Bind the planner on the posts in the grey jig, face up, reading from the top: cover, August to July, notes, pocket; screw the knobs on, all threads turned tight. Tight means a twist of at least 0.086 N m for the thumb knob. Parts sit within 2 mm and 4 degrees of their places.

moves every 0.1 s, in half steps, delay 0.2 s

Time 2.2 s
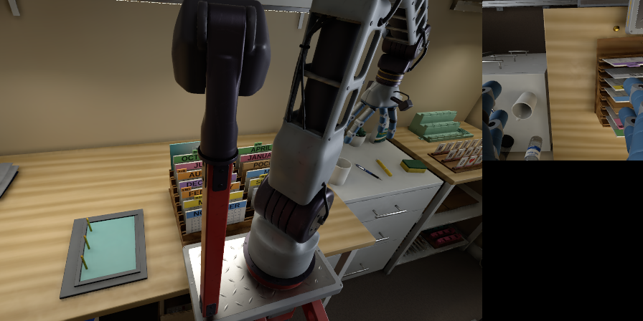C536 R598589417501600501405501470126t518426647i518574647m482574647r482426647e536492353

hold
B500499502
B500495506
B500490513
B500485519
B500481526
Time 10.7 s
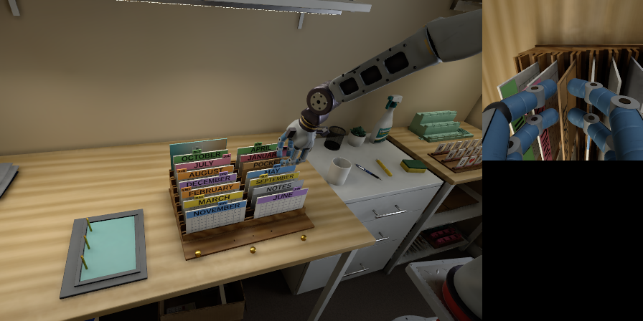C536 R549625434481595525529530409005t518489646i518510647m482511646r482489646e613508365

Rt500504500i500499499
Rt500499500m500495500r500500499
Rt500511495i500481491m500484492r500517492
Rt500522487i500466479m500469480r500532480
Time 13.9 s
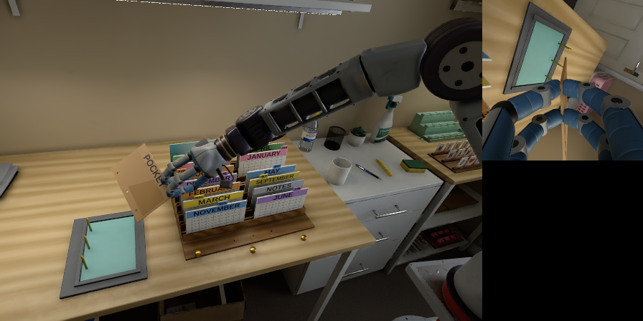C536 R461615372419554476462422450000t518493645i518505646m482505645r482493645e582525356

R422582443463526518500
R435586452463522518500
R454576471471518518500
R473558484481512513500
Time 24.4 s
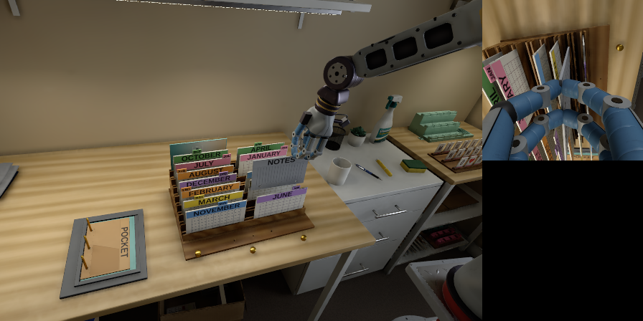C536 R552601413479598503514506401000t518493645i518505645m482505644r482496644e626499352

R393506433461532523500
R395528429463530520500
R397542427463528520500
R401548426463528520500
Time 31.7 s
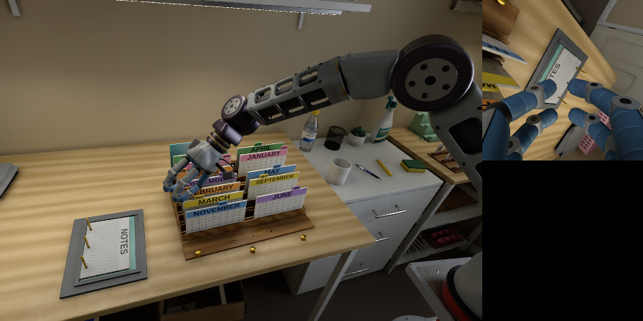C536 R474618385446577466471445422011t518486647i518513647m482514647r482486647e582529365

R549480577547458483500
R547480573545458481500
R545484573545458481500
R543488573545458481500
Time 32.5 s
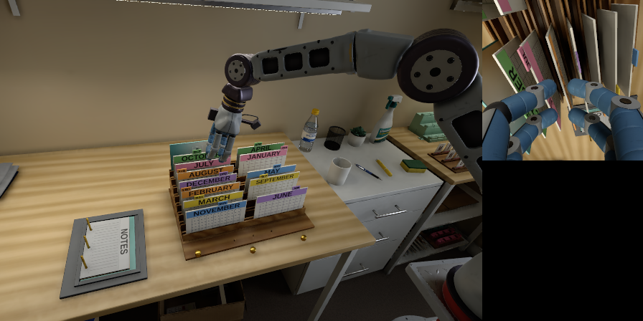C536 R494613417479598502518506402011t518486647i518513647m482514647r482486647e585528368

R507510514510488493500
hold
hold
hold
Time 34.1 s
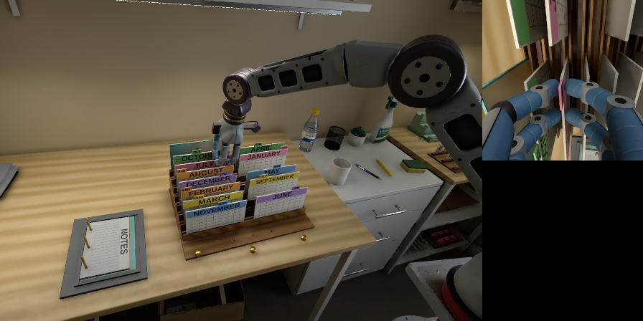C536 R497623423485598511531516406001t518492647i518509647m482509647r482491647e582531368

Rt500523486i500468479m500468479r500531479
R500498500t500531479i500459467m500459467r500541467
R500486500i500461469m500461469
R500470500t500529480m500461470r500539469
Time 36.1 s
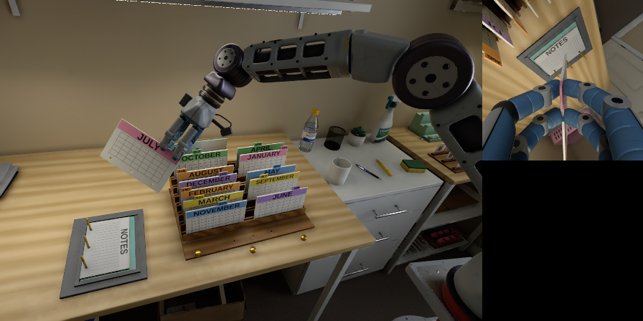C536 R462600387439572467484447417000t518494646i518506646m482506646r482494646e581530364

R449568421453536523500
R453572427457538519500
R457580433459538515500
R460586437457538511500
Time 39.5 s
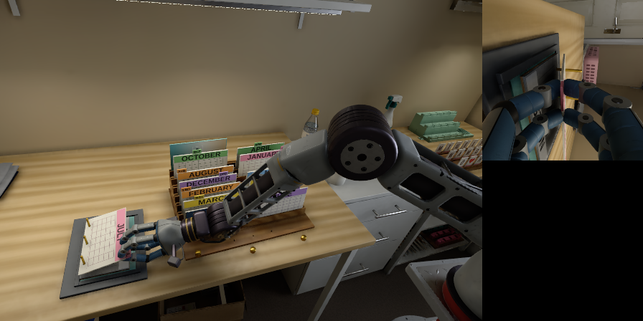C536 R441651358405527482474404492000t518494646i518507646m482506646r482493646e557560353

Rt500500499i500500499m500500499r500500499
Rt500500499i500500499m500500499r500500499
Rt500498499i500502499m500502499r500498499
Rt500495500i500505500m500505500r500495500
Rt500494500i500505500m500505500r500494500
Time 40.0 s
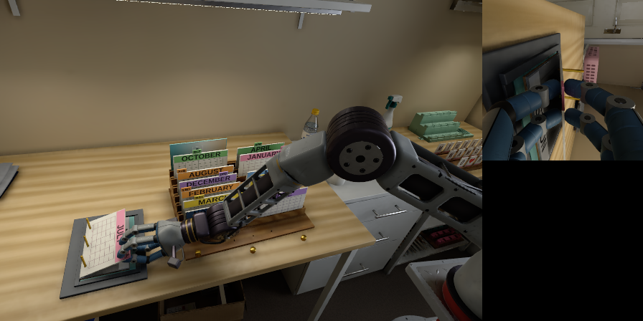C536 R440651358405527482474404492002t518491646i518509646m482509646r482491646e557560353

Rt500496501r500496501
R502500500t500499501
R518498503t500499500i500499500m500499500
R536492506t500504499i500494498m500494498r500507498
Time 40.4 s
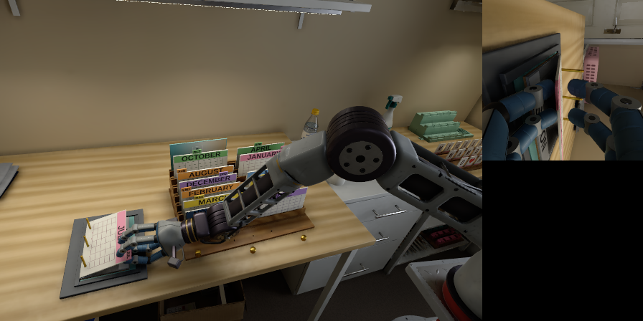C536 R441651358405527482474404492013t518485646i518514646m482514646r482485647e557560353

R551480509502498498500t500507497i500489496m500489496r500512495
R563466508506494494500t500500501i500502501m500502501r500499500
R584450502515484485500r500495502
R604442497525472478500t500496502
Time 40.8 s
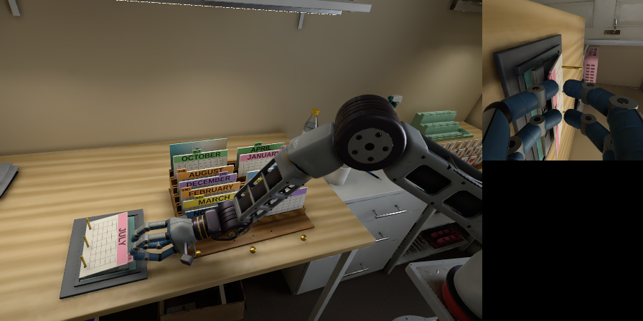C536 R454646359407531480471405488005t518488646i518509645m482509645r482491645e561551355

R617440504534462474500t500499500
R619446512540456471500
R620452528542454471500
R621460540542454473500
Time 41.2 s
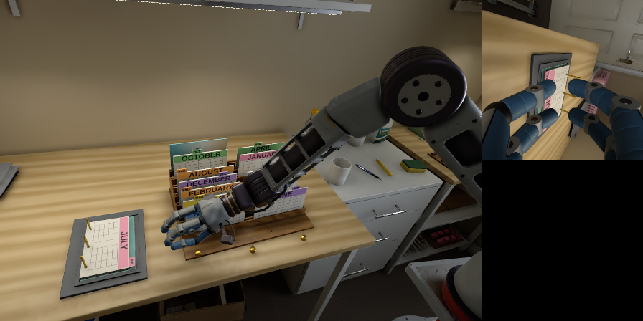C536 R476635360420551469463416459012t518486647i518514647m482514647r482486647e579528357

R620466552542456475500
R616472560545456477500
R613476567547454477500
R613480569547454477500
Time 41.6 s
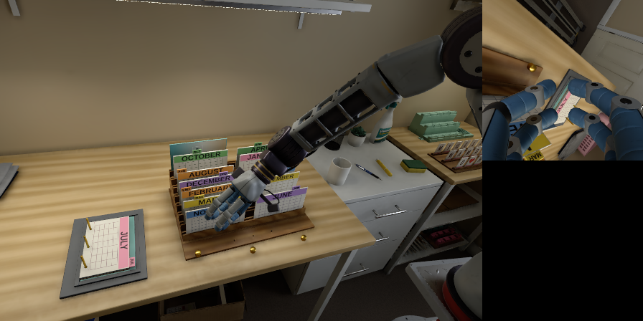C536 R505628372444576467472446421012t518486646i518514647m482514647r482486647e596514358

R613482571547456479500
R613484571549456479500
R613486569549456477500
R613490569549458477500
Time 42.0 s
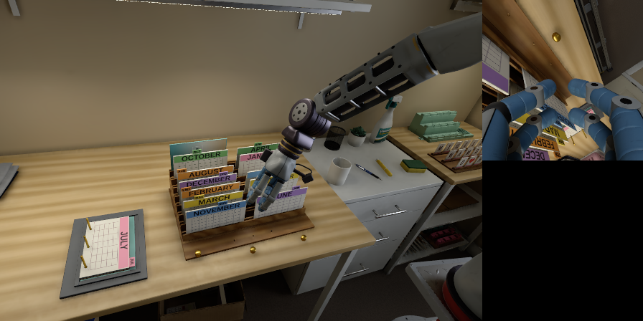C536 R527625385463591480492475403012t518486646i518514647m482514647r482486647e609506356

R609496567547460479500
R598502562543462481500
R573510547533468484500
R548512531521478489500
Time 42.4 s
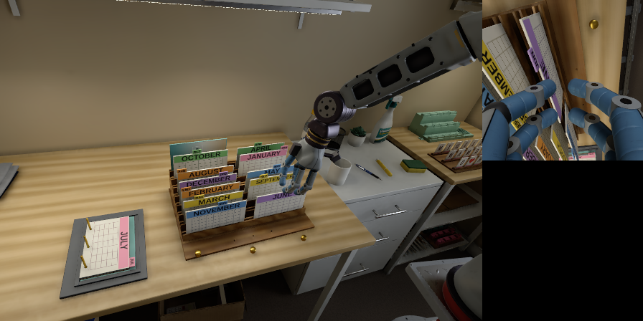C536 R553624401481598506523510403012t518486646i518514647m482514647r482486647e619501352

R523508516512490493500
hold
R500502502
hold
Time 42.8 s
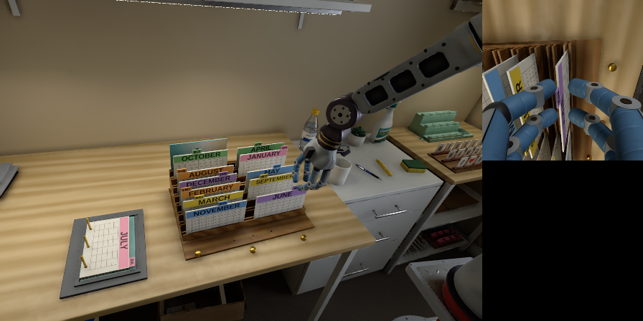C536 R558626404484598511530516406012t518486646i518514647m482514647r482486647e621500352

hold
hold
R498514506
R497528510
R497530508
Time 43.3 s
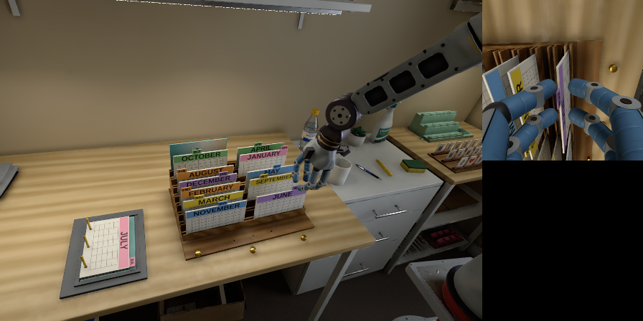C536 R558628405484598511530516406012t518486646i518514647m482514647r482486647e620501353

R498526504
R500522502
R500520500t500501500i500498500m500498500r500502500
R500512500t500505500i500495500m500495500r500505500
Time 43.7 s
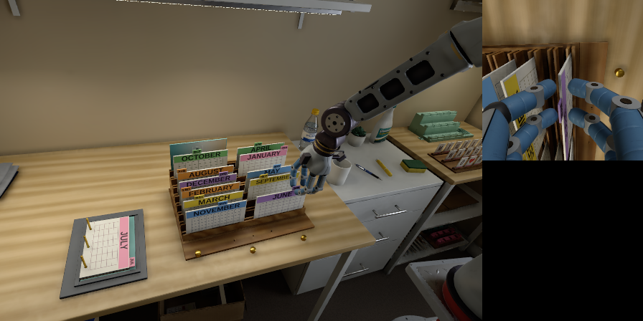C536 R557633406484598511530516406012t518486646i518514647m482514647r482486647e616503356

R500504500i500495500m500495500r500505500
Rt500505500i500495500m500495500r500505500
Rt500505500i500495500m500495500r500505500
Rt500505500i500495500m500495500r500505500
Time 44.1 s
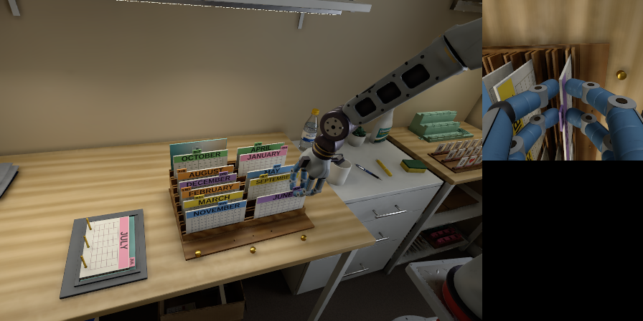C536 R557634406484598512530516406002t518491647i518509647m482509647r482491647e616504357

Rt500511495i500484492m500484492r500516492
Rt500521486i500468479m500468479r500531479
R500500500t500529479i500458466m500458466r500541467
R500490500i500460468m500460468r500540468
R500476502i500461470m500461469r500539469
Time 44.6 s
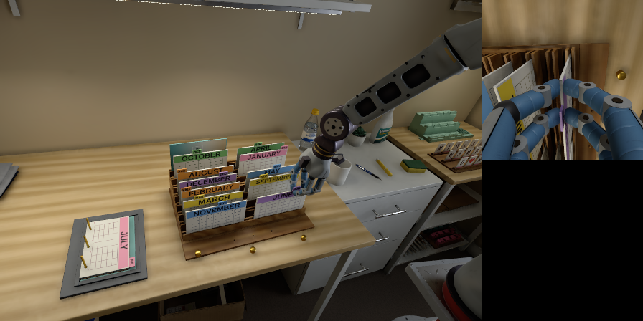C536 R557635406484598511530516406000t518493646i518506646m482507646r482494646e616504357

R498458502t500528481m500461470
R500442500
R504428500496504502500
R506420498490512507500
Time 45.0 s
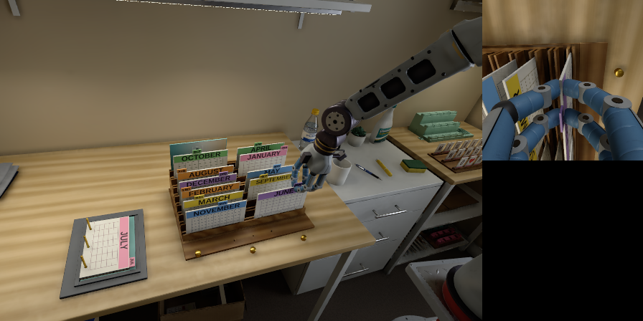C536 R557626406484598512530516406000t518494645i518506646m482506646r482494646e620501353

R501414488479524517500
R490414477468534526500
R457440463460538531500
R422472449456536531500
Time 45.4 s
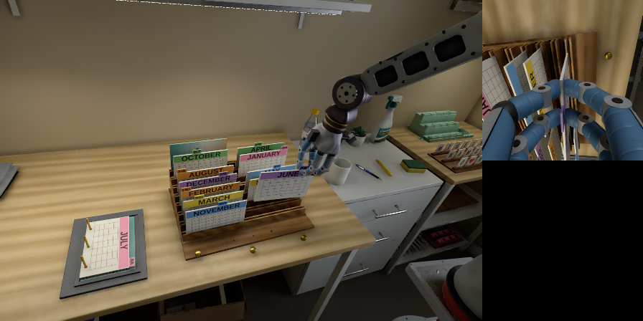C536 R558610404476597503517507402000t518494645i518506646m482506646r482494646e630496347

R400504441458532525500
R392522439459530521500
R388534439461528519500
R388536441463528516500
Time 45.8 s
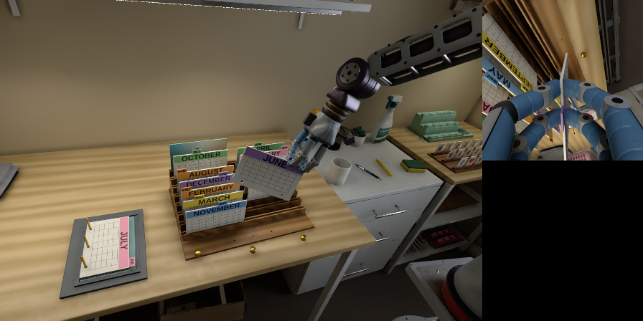C536 R540605392456588483493478403000t518494645i518506646m482506646r482494646e624499350

R386538443463528516500
R386538445465528516500
R386540445465530516500
R384542448465530516500
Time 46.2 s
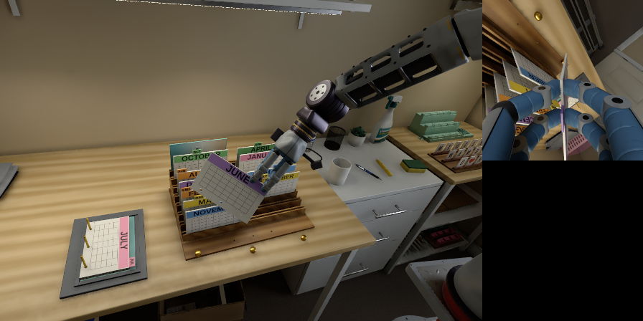C536 R515612379441576471478451416000t518494645i518506646m482506646r482494646e609506355

R384544450465530514500
R385546452465532514500
R385548456465532514500
R383550460467532516500
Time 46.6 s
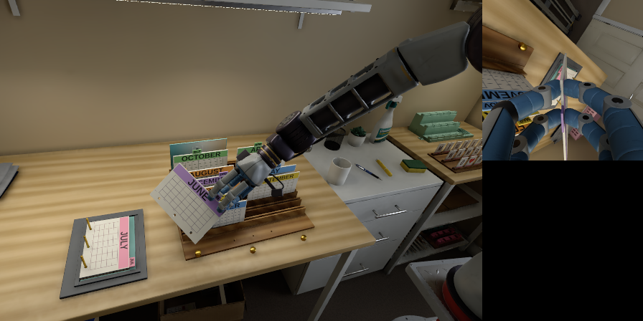C536 R489620368427560468468428438000t518494645i518506646m482506646r482494646e592517356

R381552466467532516500
R380552472465530516500
R384552480467528518500
R393548485471528516500
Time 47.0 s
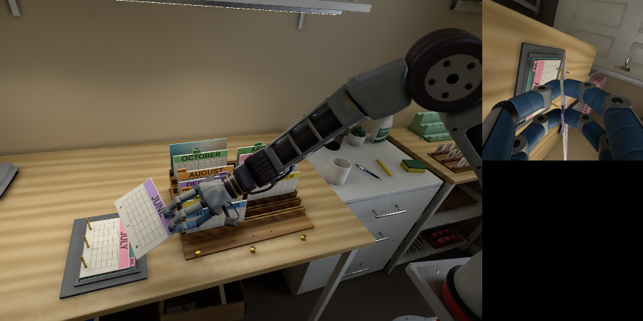C536 R463629360414544473466412466000t518494645i518506646m482506646r482494646e573533354

R417538491479522513500
R446528496485514509500
R474516500492508505500
R492508499
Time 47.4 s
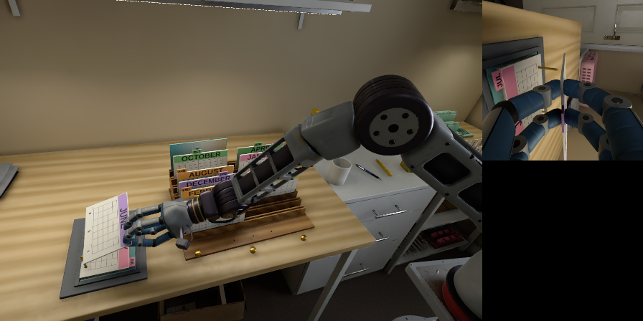C536 R442637358406529481472404491000t518494645i518506646m482506646r482494646e562549352

hold
hold
hold
hold
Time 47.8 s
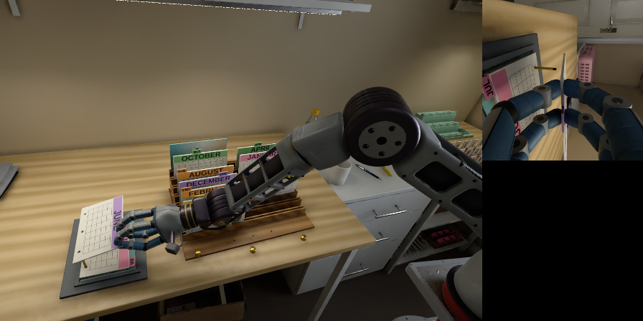C536 R440638358406528482473404492000t518494645i518506646m482506646r482494646e561550351

R500508500500500502500
R500514502
R500516502
R500514500
R500514498
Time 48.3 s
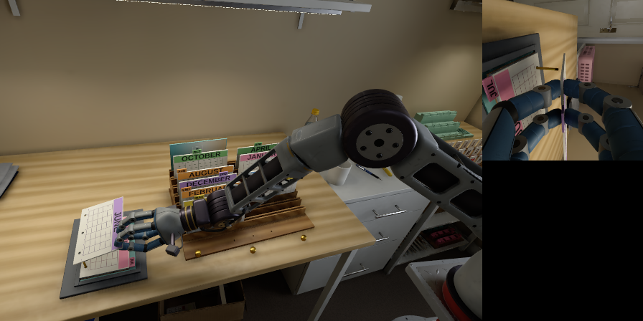C536 R440640358405527482474404492000t518494645i518506646m482506646r482494646e560552352

R500514500
R500516500
R500516500
R500516500
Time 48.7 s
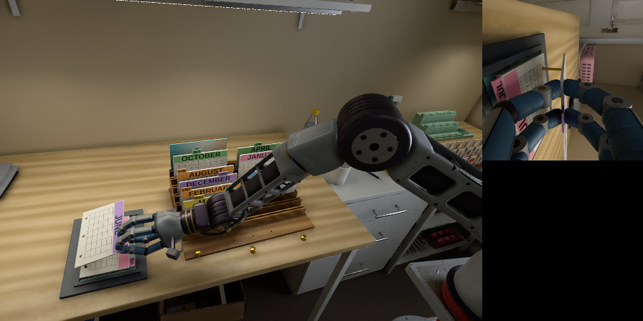C536 R440644358405527482474404492000t518494645i518506646m482506646r482494646e559555352

R500514500
R500508500
R500502500
hold
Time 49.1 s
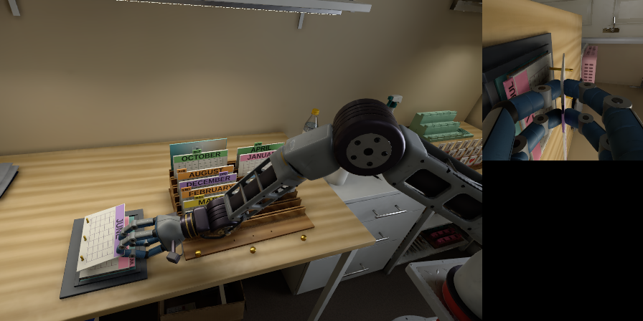C536 R440646358405527482474404492000t518494645i518506646m482506646r482494646e558557352

hold
R500514500
R500526500t500521487i500468479m500468479r500531479
R500522500t500507497i500488495m500488495r500512495
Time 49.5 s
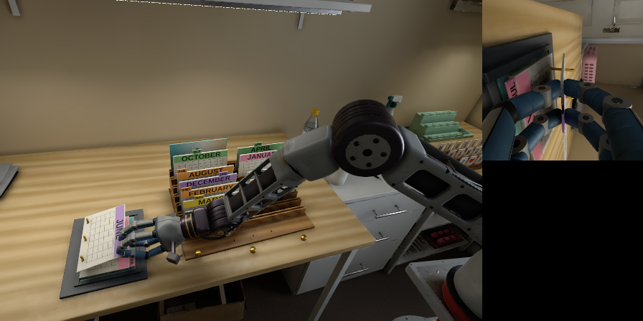C536 R440647358405527482474404492000t518494645i518506646m482506646r482494646e558558352

Rt500499500i500500501m500500501r500501500
Ri500501500m500501500r500500499
Rt500500499r500500499
Rt500500499r500500499
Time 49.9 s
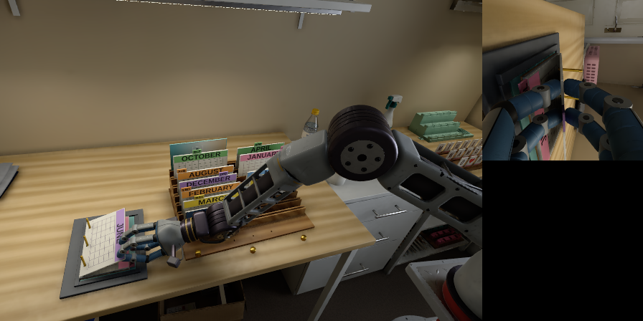C536 R440650358405527482474404492000t518492646i518508647m482509647r482492647e557560352

Rt500498500i500502499m500502499r500498500
Rt500496500i500504499m500504499r500496500
hold
Rt500499500i500502500m500502500r500498500
R504500500t500501500
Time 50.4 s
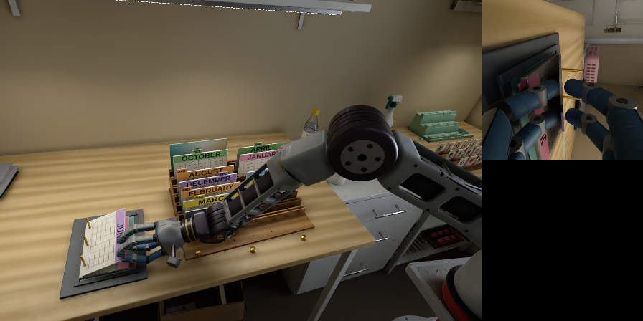C536 R440650358405527482474404492008t518488646i518511646m482512646r482489646e557560352

R518498503r500501500
R537494508
R551480509502500500500
R559466510504496498500
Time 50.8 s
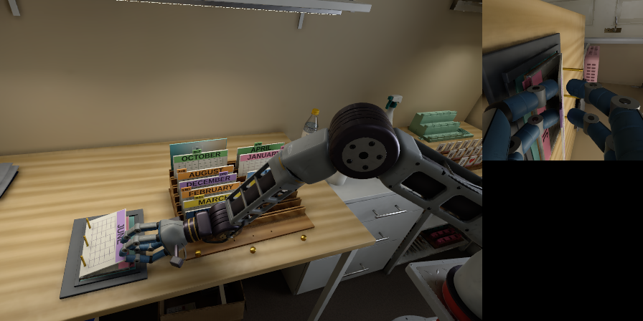C536 R444650358405527482474404492008t518489646i518512646m482512646r482488646e558557353

R575446511511490491500t500499500i500501500m500501500r500499500
R591434510523482484500t500498500r500498500
R603428511531472480500
R607436517537466478500t500498501i500501501
